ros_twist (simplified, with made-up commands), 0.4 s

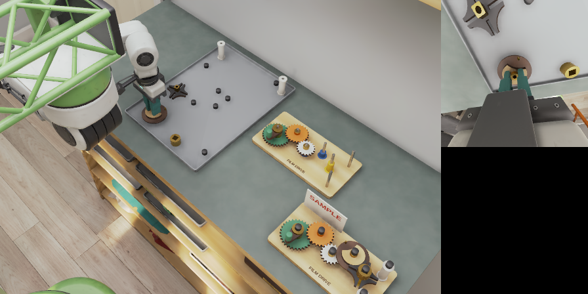R 605 184 861, 0 0 -100, -4 -100 0, 16. Base. Camera 87 -632 1916, 42 43 -80, 70 -71 -2

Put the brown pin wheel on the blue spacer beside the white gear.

twist: {linear: {x: 0.019, y: -0.038, z: 0.067}, angular: {x: 0.00, y: 0.00, z: 0.12}}
gripper: {position: 0.000}
cmd_vel: {linear: {x: 0.000, y: 0.000}, angular: {z: 0.000}}
